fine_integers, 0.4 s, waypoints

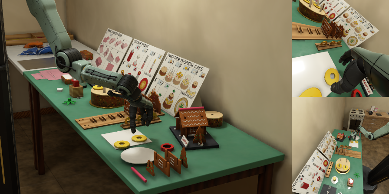R 503 -322 74, 0 0 -100, 71 71 0, 81, tips 20 6 149, 31 107 150, 9 107 150, -13 49 80. Base. Camera 53 -2196 855, 23 92 -32, 97 -25 0
50335,-32182,7405,12002,28990,41,8129,1976,631,14878,3078,10657,15008,853,10682,15003,-1339,4860,7966,0,0,0

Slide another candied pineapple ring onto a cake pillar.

50264,-32165,3430,12000,28989,25,8082,1959,757,14877,3078,10557,15008,853,10471,15004,-1338,4860,7977,2,-1,0
